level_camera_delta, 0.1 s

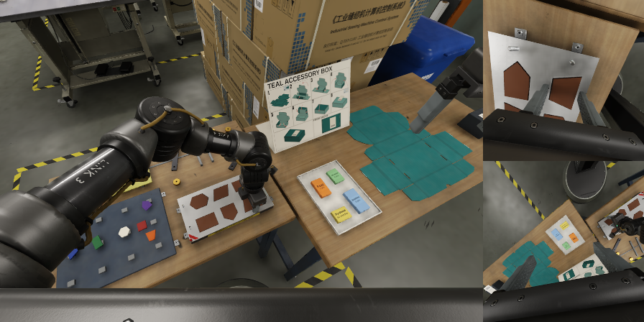R 362 258 261, 0 100 0, -100 0 0, 110. L 35 714 329, 0 100 0, 41 0 -91, 56. Base. Head 0 54. Camera 743, 0 81 58, 100 0 0

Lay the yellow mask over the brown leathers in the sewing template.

L500492500 B500500500
